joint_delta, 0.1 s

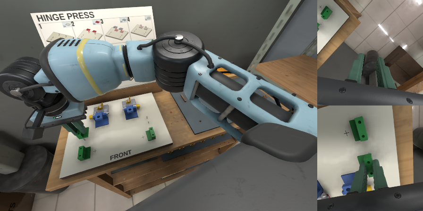R joints 128 -9 -97 67 -79 85 -97, 499 116 68, -1 0 -100, 14 99 0, 13. L joints 145 63 -84 116 -66 110 -97, 401 308 244, 0 0 -100, -42 91 0, 25. Torso joints 373. Base. Head -26 48. Camera 197 -35 423, 60 -29 -74, -44 -90 0

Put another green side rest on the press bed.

R498500499500499498500487 B500500500 E501500
